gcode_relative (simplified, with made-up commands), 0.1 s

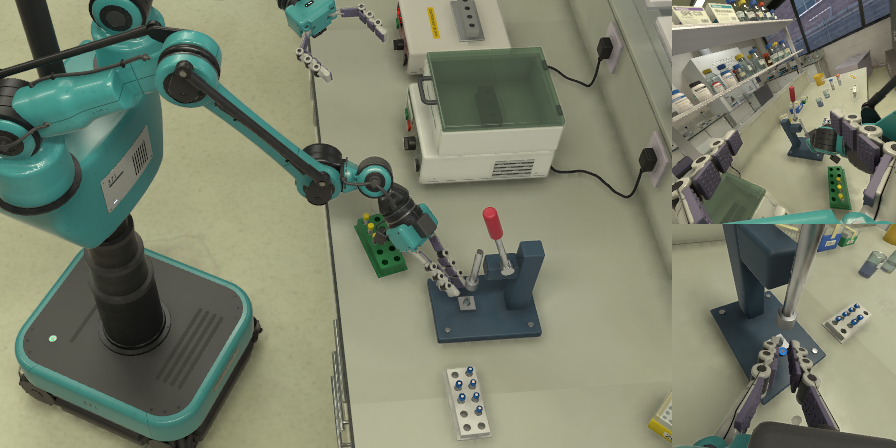R 825 -1 72, 76 -20 -62, -25 -97 0, 13. L 543 162 396, 89 -46 -7, -46 -86 -22, 116. Camera 983 -988 1540, -23 56 -80, 91 41 2

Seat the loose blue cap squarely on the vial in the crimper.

T1 G91 G1 X4.5 Y-0.7 Z-0.8 A0.0 B0.0 C0.0 S8.6
